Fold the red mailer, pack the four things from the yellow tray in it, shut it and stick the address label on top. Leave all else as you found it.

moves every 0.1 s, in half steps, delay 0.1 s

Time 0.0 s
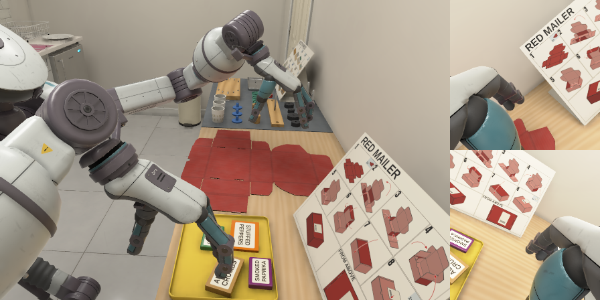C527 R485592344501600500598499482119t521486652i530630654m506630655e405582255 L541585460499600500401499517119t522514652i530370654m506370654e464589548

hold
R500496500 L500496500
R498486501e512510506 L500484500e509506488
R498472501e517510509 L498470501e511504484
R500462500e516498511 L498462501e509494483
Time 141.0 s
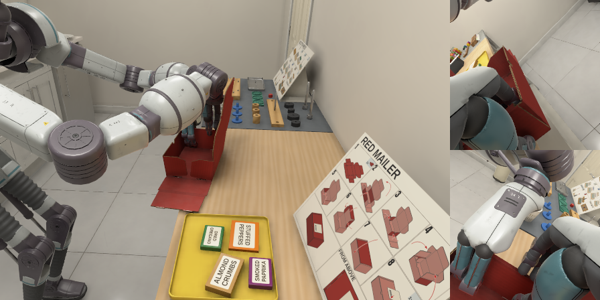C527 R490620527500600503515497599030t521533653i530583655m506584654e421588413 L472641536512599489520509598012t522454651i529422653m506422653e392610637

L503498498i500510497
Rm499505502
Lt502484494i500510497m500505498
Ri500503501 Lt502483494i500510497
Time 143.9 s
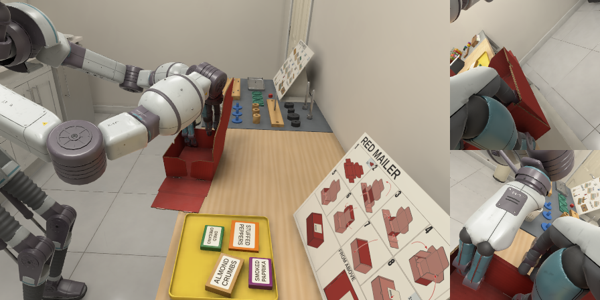C527 R490620527501600503514496599031t521533653i530584655m506584655e421588412 L472641536513598488520509598009t521454655i530424655m506426655e392610637

Ri500501501
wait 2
Rm500503501 Lt500496499i500503499m500503499
Ri501500500 Lt500499500i500500501m500501500
Rm500502501 Lt500501500i500499500m500499500
Ri501499499
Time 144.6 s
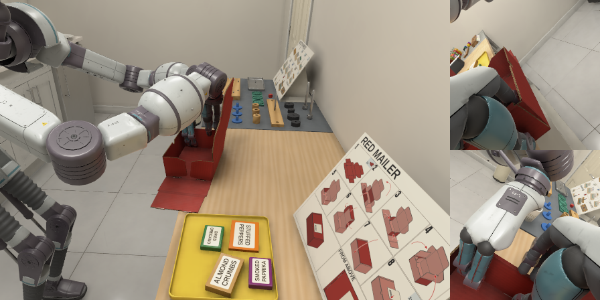C527 R490620526501600504515496599031t521533653i530585655m506584655e421589412 L472641536513599488520509598011t521455655i530423656m506425655e392610637

Ri500499500 Lt500501500i500499499m500499500
Lt500501500
Ri500498501 Lt500505499i500496499m500496499
R502536496 Lt500508499i500496499m500494499
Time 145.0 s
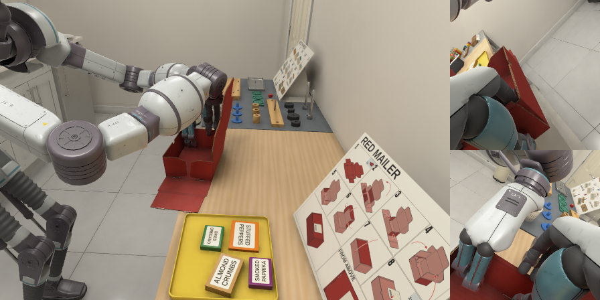C527 R490620527501600504515496599031t521533653i530585654m506583654e421589412 L472642536512599488520509598014t521456655i530421655m506422655e392611637

Lt500506499
Ri500498500 Lt500502499i499499499
Lm501500500
Li499501500m500501500
Li500502500m500502500
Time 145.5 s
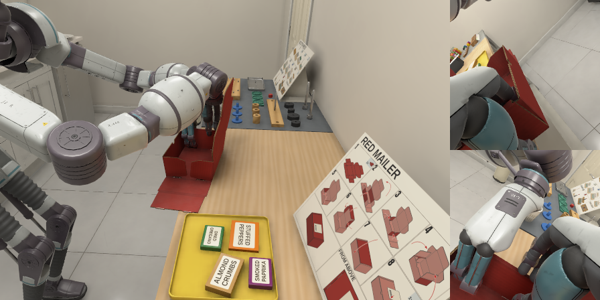C527 R490620527501600504515496599030t521533653i530583654m506582654e421589412 L472642537512599488520509598025t521461653i529416654m506417654e392611637

Li500503500
Li500503500
Rm500505502 Li500503500
Li500503500
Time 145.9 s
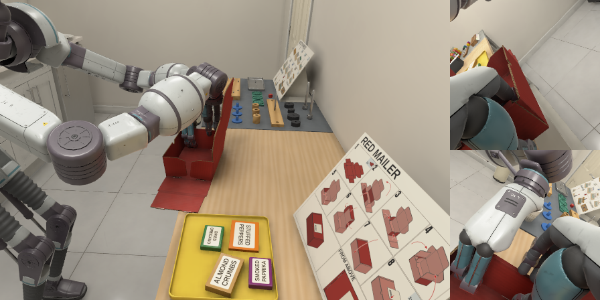C527 R490620527501600504515496599030t521533653i530583654m506582654e421589412 L472642537512599488520509598023t521461653i529417655m506418654e392611637

L506506501
Li500503500
L506506501
Ri500498501m500506502 Lm500501500
hold
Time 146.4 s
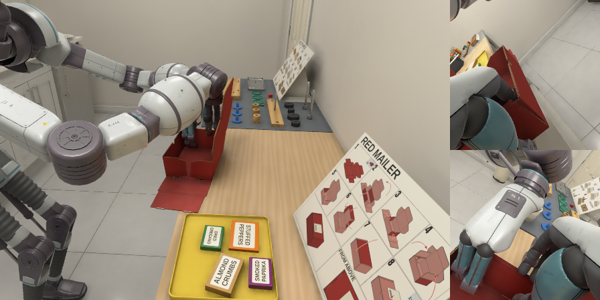C527 R490620527501600504515496599030t521533653i530583654m506582654e421589412 L472642536512599488520509598022t521461653i529419655m506418654e392611637

Lt500499500i500503499m500501500
Lt500496500i500502499m500504500
Ri500498500 Lm500505500
Rm500505501 Lt500496500i500501500m499500500
Lt500496500i501500500m500499500
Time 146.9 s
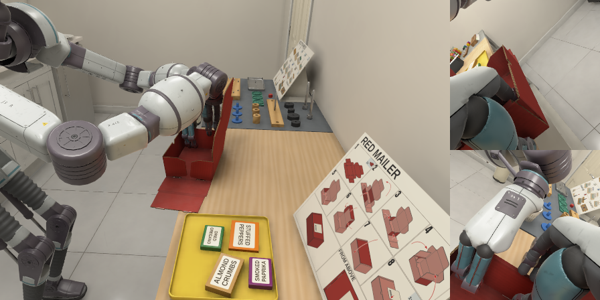C527 R490620526500600504515496599030t521533653i530583655m506583655e421589412 L472642536512599488520509598017t521458653i530419654m506421655e392611637

Lt500496500
Lt500496500
Ri500498500 Lt500496500i500501500
Lt500497499i499503499m500502499
Lt501489496i499510498m500506498
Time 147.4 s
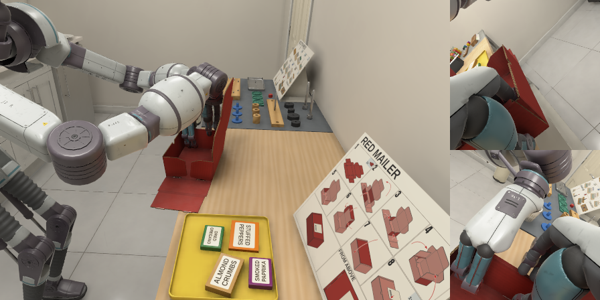C527 R490620527500600504515496599030t521533653i530583655m506584654e421589412 L472642537512599488520509598015t521454654i530418655m506419655e392611637

Lt502480492i499515496m500509497
Lt503478491i500516495m500509497
Rm499505502 Lt503478491i500515495
hold
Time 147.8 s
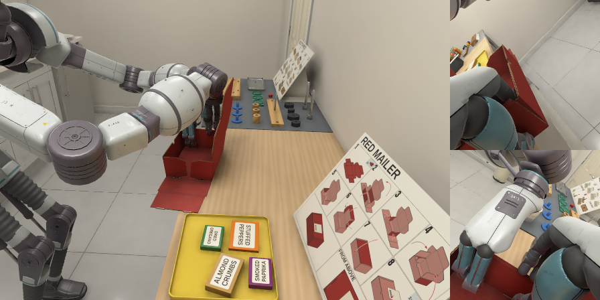C527 R490620527500600504515496599030t521533653i530583655m506584654e421589412 L472642537512599488520509598009t521451652i530422654m506423654e392611637

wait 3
Ri500498499
hold
Rm500504502
hold
Rm500505503
Ri501498501
R501530494 L503502500
R501526494 L504502502
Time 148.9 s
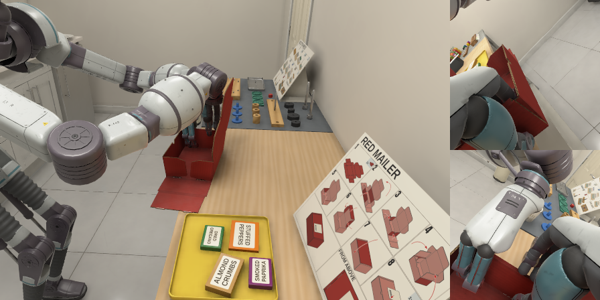C527 R490621527501600504514496599030t521533653i530583654m506583654e421589412 L473642537512599488520509598008t521451652i530423654m506423654e392611637

R502524496m499505503
R500520497i500498500 L504502502
R502516499 L504502502
R502512499 L504502502
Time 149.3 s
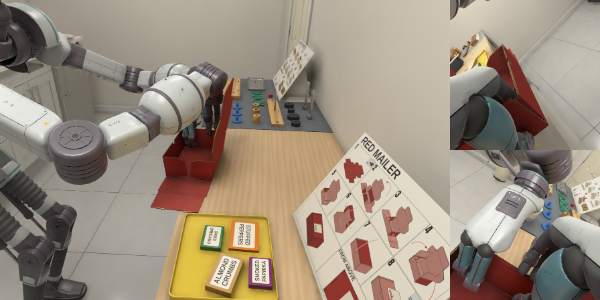C527 R490620527501600503515497599031t521533653i530584655m506584655e421588412 L473642537512599488520509598007t522450652i530423654m506423654e392611637

hold
R502512499i500497499
Lt501481493m501506498
Rm500504501
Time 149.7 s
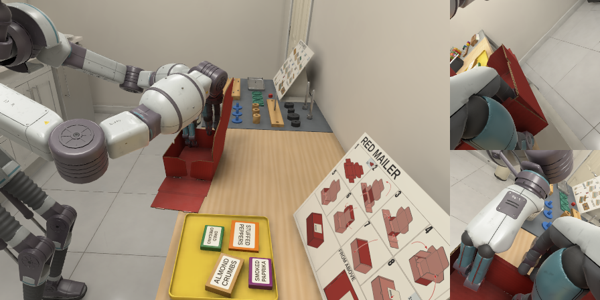C527 R490620527501600502514498599031t521533653i530583655m506584655e421588413 L473642537512599488520509598006t522450652i530423654m506423654e392611637

hold
R502510499 L502502503
R502508499m500503502
R502506499
R500504500m500503501 L500502503
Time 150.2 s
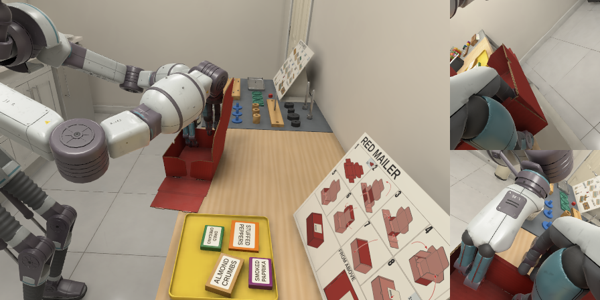C527 R490620527500600501514499599030t521533653i530583655m506584655e421587413 L473642538512599488520509598005t521449652i530423654m506423654e391611637

R500504500
Ri500501500
Rm500502500
Ri500502500m500501500
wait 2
Rm500500501 L497500500
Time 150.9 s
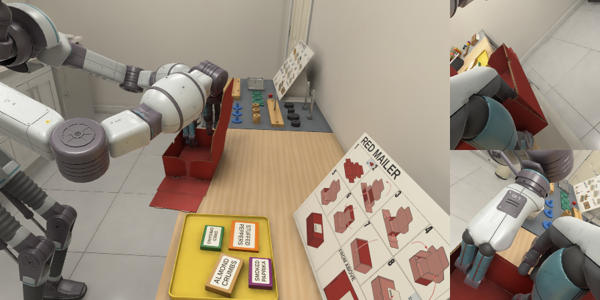C527 R490620527500600500514499599031t521533653i530583654m506585655e421587413 L473643538512599488520509598005t521449652i530423654m506423654e391611637

L494500499
hold
hold
R502512499i500500501m499500500
R500522497 L500500500
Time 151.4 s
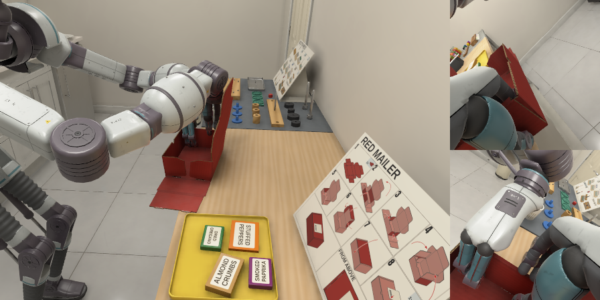C527 R490620527500600501514499599030t521533653i530583654m506584655e422587413 L472642538512599488520509598005t521449652i530423654m506423654e391611638

R500530497
R500538497m500501500
R502540496
R501540494i499503501m501502500
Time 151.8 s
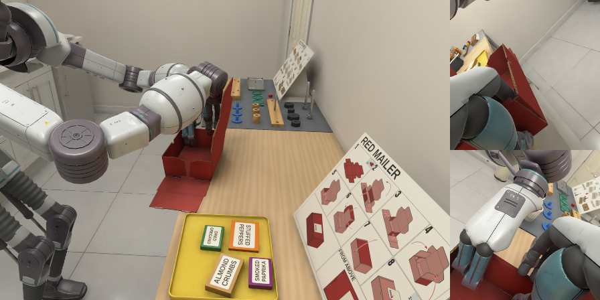C527 R490620527500600503514497599029t521533653i530581654m505582654e421588413 L472642538512599489520509598005t521449652i530423654m506423654e391611638

hold
hold
R504540495i500504502m500502501
Re500498500
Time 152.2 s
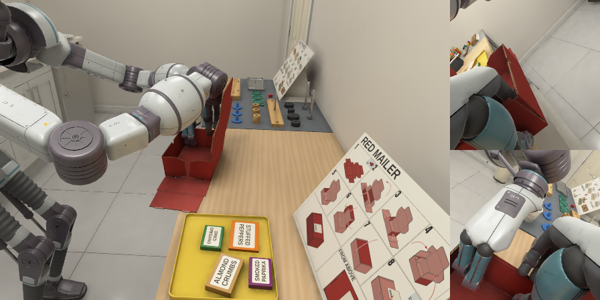C527 R490620527500600504514496599029t521533653i529581654m506583654e421589413 L472642538512599489520509598005t521449652i530423654m506423654e391611638

Ri500505502
hold
Lt502486494i500510497m500505498
Ri500506502 Lt501495498i500503499m500502499
Lt500501500i500499500m500499500
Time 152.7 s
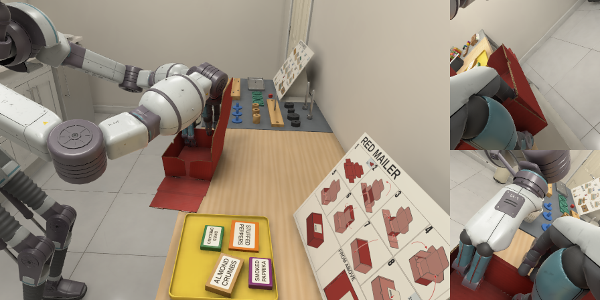C527 R490620527500600504514496599029t521533653i530582654m506583654e421588412 L472642538512599489520509598007t521450652i530423654m506423654e391611638

hold
Ri500507502 Li500499500m500499500
Lt500500499i500499500m500499500
Lm500499500
Rm499502501
Ri500508503
Lt500500501m500501500
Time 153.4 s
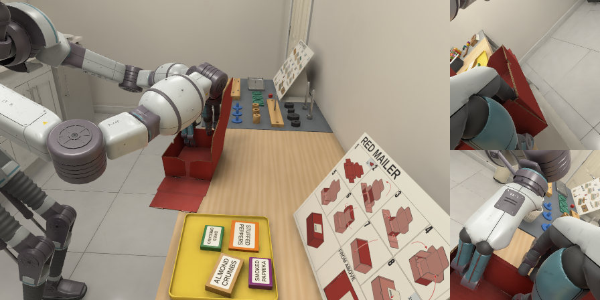C527 R490620527500600504514496599030t521533653i530582654m506583654e421588412 L472642538512599488520509598010t521452652i530421654m506421654e391611638

Rm500502501 Li500501500m500502500
Ri501508502 Li500502500m500503500
Lm500503500
Rm500501500 L508504501t501499500i500502500
Ri500509501 L511506501t501499499
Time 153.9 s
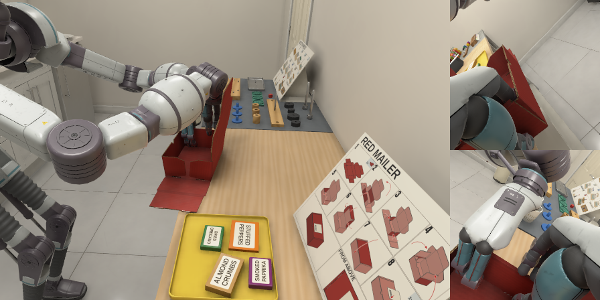C527 R490620527500600504514496599030t521533653i530582655m506584655e421588412 L472642538512599488520509598009t520452653i530422654m506423654e391611638

Li500502499m500502499
Rm501500500 Li500503499m500503499
Ri500508502
Lm500503499
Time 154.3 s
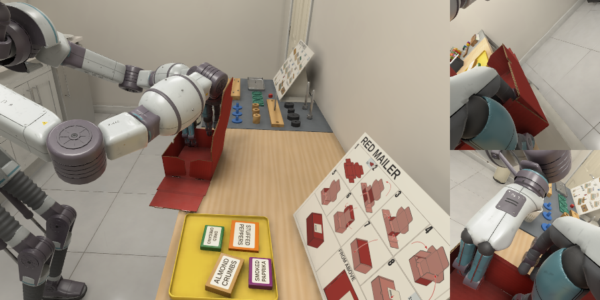C527 R490620527500600504514496599031t521533653i530584654m506584655e421588412 L472642537512599488520509598009t522452652i530423654m506424654e391611637

Lt500502500i499500500m500501499
Rm499499500 Lt501493498i499505499m500503499
Lt502484494i499510497m500506498
Ri500507503 Lt502480492i500513495m500508497
Lt502482493
Lm500508497
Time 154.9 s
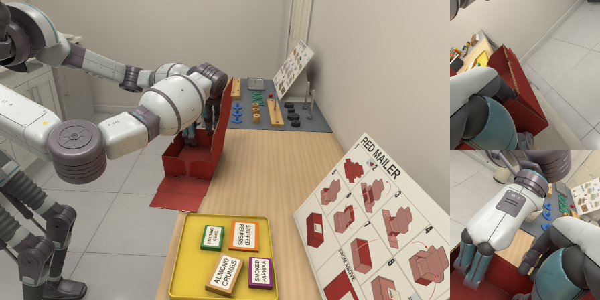C527 R490620527500600504514496599030t521533653i530583655m506583655e421588412 L472642538512599488520509598005t522449651i530424653m506424654e391611637

Li500512496
hold
R502540499
R502522499
R502502499i500509502
R503478500
R502448499494502499500i499501499
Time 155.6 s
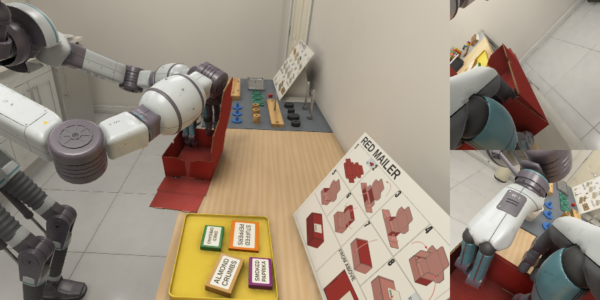C527 R490620526499600502514498599033t521533653i530589657m505583654e421588412 L473642538512599488520509598004t522449651i530424653m506425654e391611637

R491446479498510501500i500495498
R479462453502518506500i500493498
R470482418504530512500i500494499e460496415
R460496392506542518500e440504392
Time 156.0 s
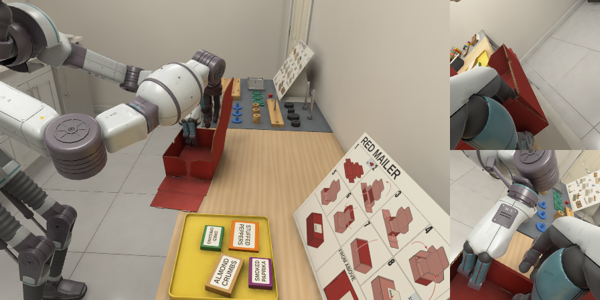C527 R488610522498600501521499598032t521533653i530587655m505583655e420583408 L473642538512599488520509598004t522449651i530425653m506425654e391610637

R460504389509548521500e429510391
R465506401511548521500e427510402
R471508419513546520500e430510415
R475512431516546521500e431512427
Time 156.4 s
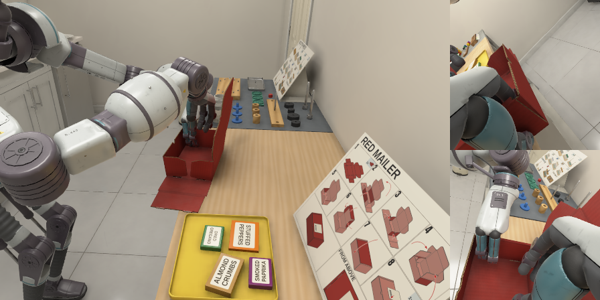C527 R480610499486599510553499585030t521533653i529583655m505583655e406584385 L473642538512599488520509598004t522449651i530425653m506425654e391611637

R479512436517548519500
R479512433517548519500
R477514434519546521500
R479512436520546520500
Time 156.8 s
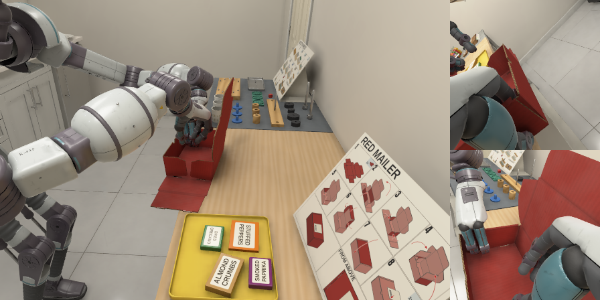C527 R474612485479593529580499560030t521533653i529583655m505583655e391586370 L473642538512599488520509598004t522449651i530425653m506425654e391611637

R482518443521544517500
R485522448524544515500
R488530454530542512500
R491534459534540509500e421506460
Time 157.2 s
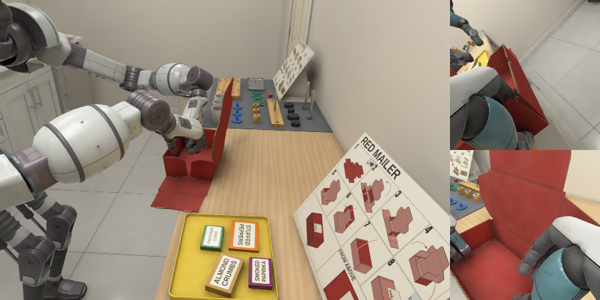C527 R471615473481584551595504530030t521533653i529583655m505583655e374588358 L473642538512599488520509598004t522449651i530425653m506425654e391611637

R496540465535540506500
R498544471538538504500
R499546476540538502500
R499544476537536502500
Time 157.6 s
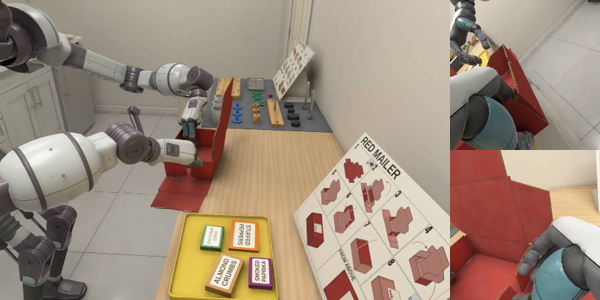C527 R470622466495566575600505502030t521533653i529583655m505583655e358590351 L473642538512599488520509598004t522449651i530425653m506425654e391611637

R499528486526524501500
R499512496
hold
Lt501484494m501508497
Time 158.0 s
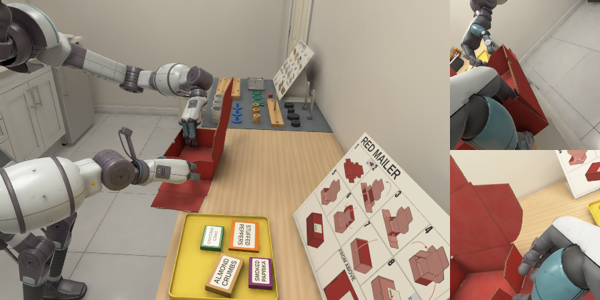C527 R471627463509551586599507485030t521533653i529583655m505583655e349594349 L473642538512599488520509598004t522449651i530425653m506425654e391611637

hold
Rt500493502i501511500m500504500
Rt498471502i501534497m500524500
Rt500442492i500554489m500551492
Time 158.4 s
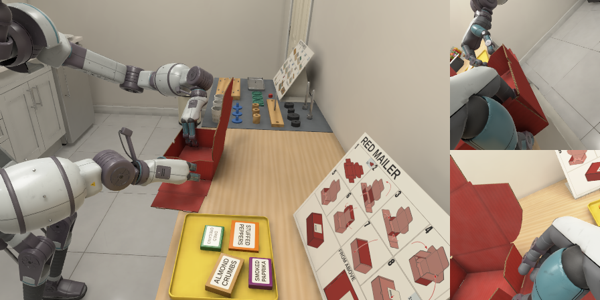C527 R471627463509551585599507485033t521532653i530585655m505584655e349594349 L473642538512599488520509598004t522449651i530425653m506425654e391611637

Rt499438482i499557481m500565481
Rt499453478i500544478m500553477
Rt498475483
Rt501490491i500511492
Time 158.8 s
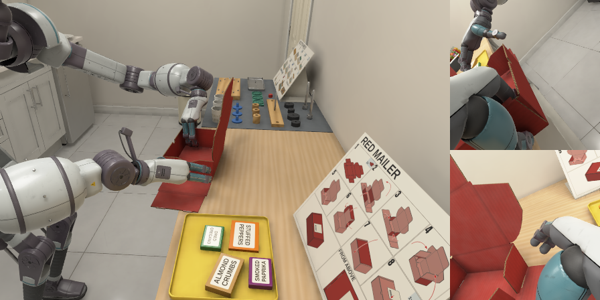C527 R471627463509551585599507485119t520466641i530649638m505649640e349594349 L473642538512599488520509598004t522449651i530425653m506425654e391611637

Rt502496495
hold
Rt501499498
R502504506t500499499
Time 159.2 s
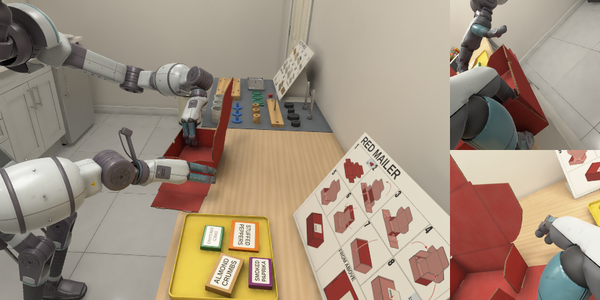C527 R471627463509551585599507485119t521456630i530660631m505660631e349594349 L473642538512599488520509598004t522449651i530425653m506425654e391611637

R508514524506500498500
R513526543512500499500
R516530551512500499500
R513526550509502498500
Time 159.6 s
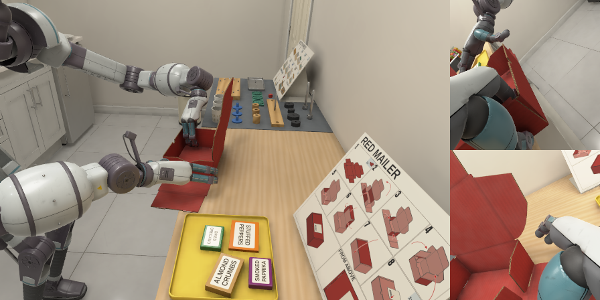C527 R473631470509546588599507486119t521455630i530660630m505660631e351599352 L473642538512599488520509598004t522449651i530425653m506425654e391611637

R510520545506502498500
R507514545e516536528
R507512542503500500500e516532528
R506510538e513534527
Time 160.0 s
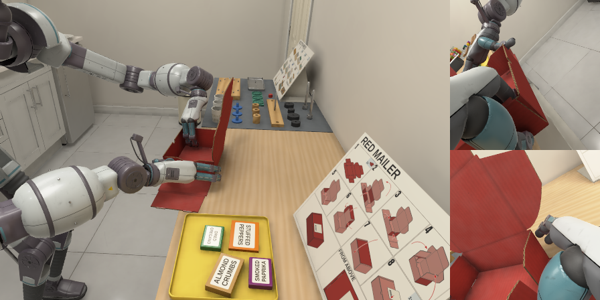C527 R475634480510543590599507485119t521455630i530660630m505660631e355610359 L473642538512599488520509598004t522449651i530425653m506425654e391611637

R503510523e506524518
Re502514509
R502502506
Rt502501501
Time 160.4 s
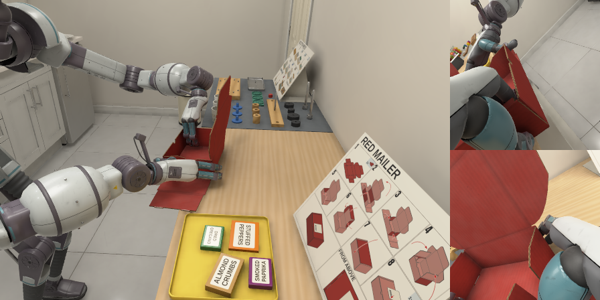C527 R475635483509542590599507487119t520455629i530660630m505660631e357612362 L473642538513599489520509598004t522450652i530426653m506426654e391610638

Li499509497
Rt501505503i500497503m501497503
Rt501506505i500495505m501496505
Rm500496505
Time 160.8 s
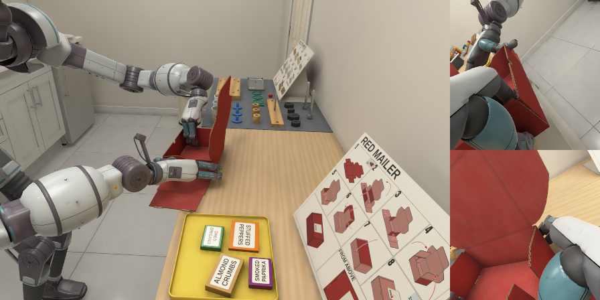C527 R475635483509542590599507487119t520455629i530658632m506658633e357612361 L473642538513599489520509598004t521450652i529426653m506426654e391611638

Ri500495505m500495505
Ri500495505m500494505
Ri500495505m500494505
Rt502500500i500500499m500495505
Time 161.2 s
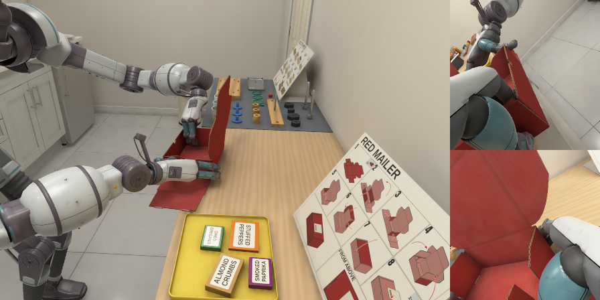C527 R475635483509542590599507487119t520456630i529653637m506652639e357612361 L473642538512599489520509598004t521450652i529426653m506426654e391611638

Rm500495504
Rm500495504
Rm500494504
Rm500495504
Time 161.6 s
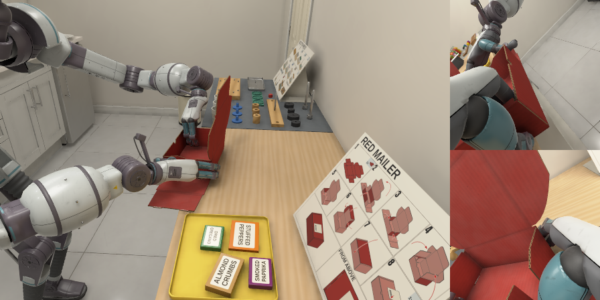C527 R475635483509542590599507487119t520455630i530654636m506646645e357612362 L473642538512599489520509598004t521450652i529426653m506426654e391611638

Rt501502502m500499500
Rt501505504i500497502m500498499
Rt501509506i500494503m500496499
Rt501509507
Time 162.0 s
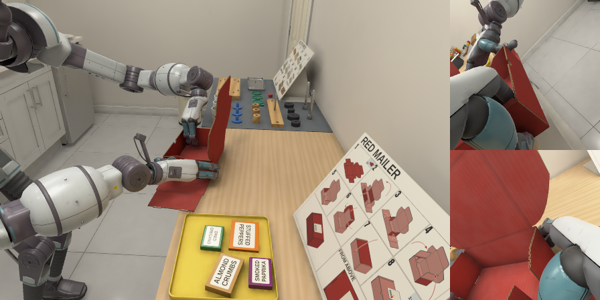C527 R475635483509542590599507487119t520455630i529652637m506645645e357612362 L473642538512599489520509598004t521450652i529426653m506426654e391611638

Ri500496502m500496501 Lt502481493
Rt501508506i500497502
Rt501510506i500496503m500494503
Rt501506504i500499502m500495503
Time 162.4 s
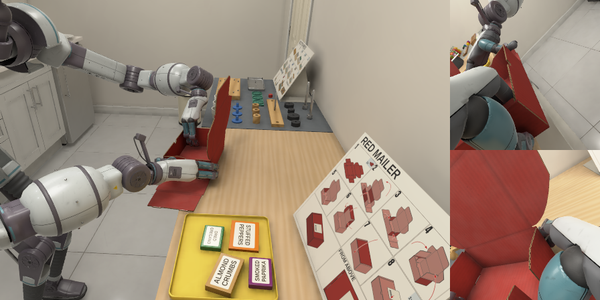C527 R475635483509542590599507487119t520457632i529649639m506644645e357612361 L473642538512599489520509598004t521451652i529426653m506426654e391611638

Rt501505503i500500501m500496502
L499504496
L500504497
R501502504 L504504499
R501502504500502500500t501507504i500498501 L504506499500498500500
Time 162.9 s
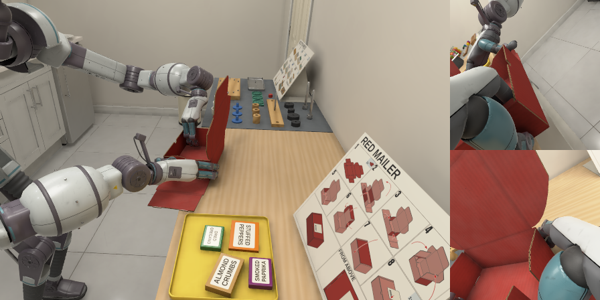C527 R475635483509542590599507487119t520457632i529649639m506644646e357612361 L473642538512599489520509598004t521450652i529426653m506426654e391611638

R505502504500498500500t501508505i500497502m500495502 L499506498500494500500
R508502501499494498500 L493506498500492500500
R511502501499492498500t501508505i501496502m500494502 L491506494500490500500
R511502501500492500500 L488506494498490501500
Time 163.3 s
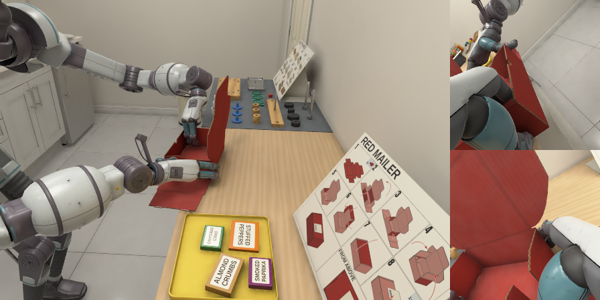C527 R476635483506542591599507490119t521459633i529649640m505644647e359610361 L473642539513599489517508598004t521450652i529426653m506426654e390611638

R511502501500492500500t501508506i500496502m500494502 L485504494498490501500t503481492i500508497m500507496
R511502501500492500500e522476499 L487504493500490500500
R513502500500492500500t501509506i500496502m500493502e520478500 L488504491500490500500
R510502500t500506504i500498501m500494502e514488502 L490504493498494501500
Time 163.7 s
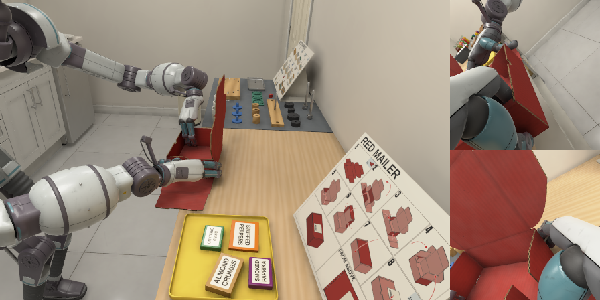C527 R477635483499542591600507497119t521461634i529646641m505644647e364603360 L471642538514599491509508599004t521451652i529427653m506426653e388611641

R506502501498500501500t501503501i500501499m500496501
hold
R501504502
hold
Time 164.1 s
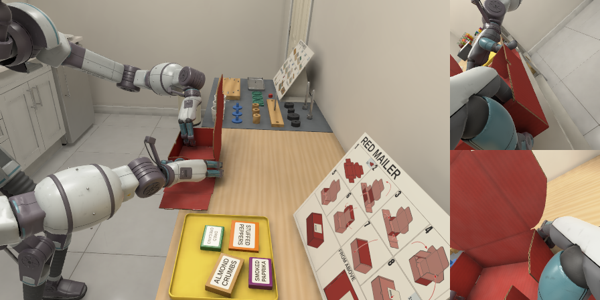C527 R478635483496542591600507501119t520460633i530647641m506644647e366602360 L470642538514599491506509599004t521450651i529426653m506426653e387611641

Rt501505504i500499501m500495501
Lt502490497i500504499m500504499
Rt501506505i500498502 Lt501500500i500501500m500501500
Lt500501500i500499500m500499500
Rt501504503i500499501
Lt500500499i500498500m500498500
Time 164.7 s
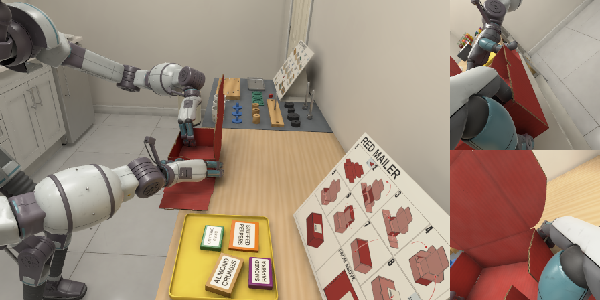C527 R478635483496542591600507501119t521461634i530647641m506644647e366602360 L470643537514599491506509599008t520453652i529426653m506425653e387611641

R501502502 Li500498500m500498500
R501502502500502500500 Lt501503500i500494500m500494500
Lt501511501i500489501m500491501
Lt502514501i501487501m500491501
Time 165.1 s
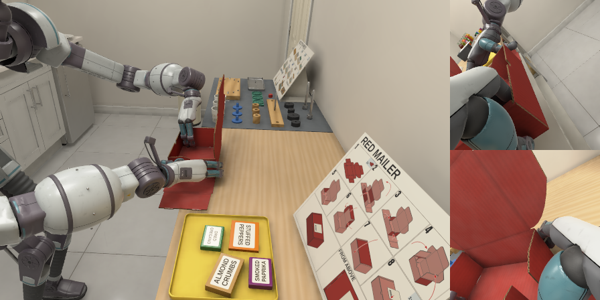C527 R478635483496542591600507501119t521460634i530647641m506643647e366602360 L470643537514599490506509599015t520456652i529421653m506421653e386611641

Lt502514501i501489501m500495501
Rt500503502i500499501m500498502 Lt501508500i501493500m500498500
Rm500498501 Lt500501500i501497500
Rt499502501 Lt499497500i500499501
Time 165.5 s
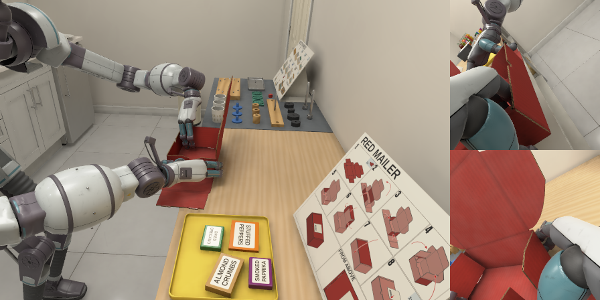C527 R478635483497542591600507500119t521463636i530646642m506640649e366602360 L470643537514599490506509599040t522471653i530408654m506413654e386611641

Ri500499501m500498501 Li500501501m500501500
Li500502501
Li500503500m500502500
Rt500501501i500499500 Li500503500
